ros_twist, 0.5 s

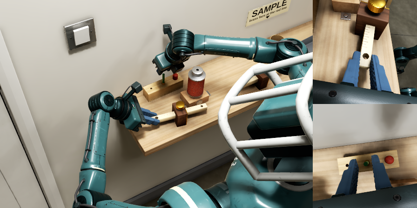R 624 -45 109, 45 3 -89, 9 -100 1, 24. L 503 58 42, -13 -75 -65, -98 18 -1, 17. Base. Camera -217 445 1084, 56 -31 -76, -48 -88 1

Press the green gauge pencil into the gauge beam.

right_twist: {linear: {x: 0.002, y: 0.002, z: -0.023}, angular: {x: -0.01, y: 0.00, z: -0.01}}
right_gripper: {position: 0.024}
left_twist: {linear: {x: 0.000, y: 0.000, z: 0.000}, angular: {x: 0.00, y: 0.00, z: 0.00}}
left_gripper: {position: 0.000}
cmd_vel: {linear: {x: 0.000, y: 0.000}, angular: {z: 0.000}}
